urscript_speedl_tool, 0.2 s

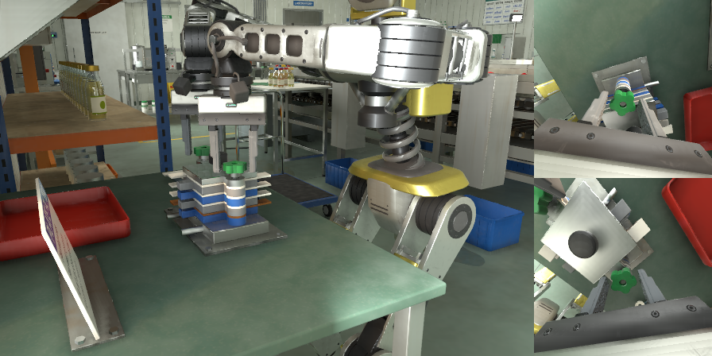R -132 191 899, 0 100 0, -100 0 3, 52. L -59 191 761, 0 100 0, -100 0 3, 52. Base. Camera 328, 0 27 96, 100 1 0

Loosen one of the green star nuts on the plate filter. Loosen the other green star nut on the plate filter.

speedl(in_tool([0.000, 0.000, 0.000, 0.02, 0.03, 2.23]), a=5) # right
rq_move(135) # right
speedl(in_tool([0.001, 0.000, 0.002, -0.01, -0.01, 2.22]), a=5) # left
rq_move(135) # left
set_base([0.000, 0.000, 0.00])
